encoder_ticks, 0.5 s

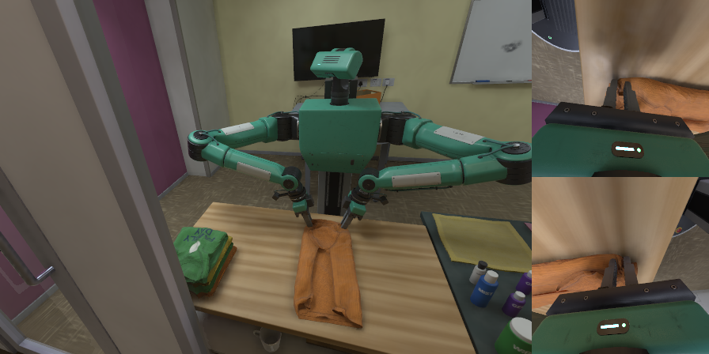R joints 95 42 -111 131 -97 55 -6, 396 -79 818, -3 33 -94, -100 -10 0, 14. L joints 94 37 -110 134 -106 56 15, 383 54 818, 4 -33 -94, 100 9 1, 13. Torso joints 542. Base. Camera 1184 15 1458, -83 -28 -48, -28 96 -7
3126,2522,782,3539,942,2672,1974,14,3113,2473,792,3571,837,2690,2216,13,542,0,0,2048

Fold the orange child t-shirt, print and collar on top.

3125,2518,783,3523,953,2674,1960,7,3111,2473,792,3557,848,2686,2199,7,541,0,0,2048
